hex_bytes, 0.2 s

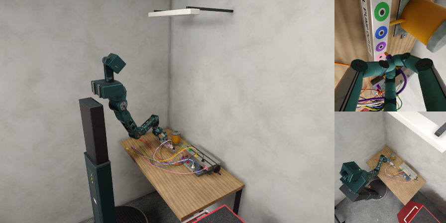R 4 997 1775, 69 72 2, 72 -69 2, 0, tips 0 1 144, 10 6 150, -9 5 150. Base. Camera 1940, 1 37 93, 100 -2 0

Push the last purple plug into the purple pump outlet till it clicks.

7F57D388C7F080A7F0B50800800800800800800800800800800800800
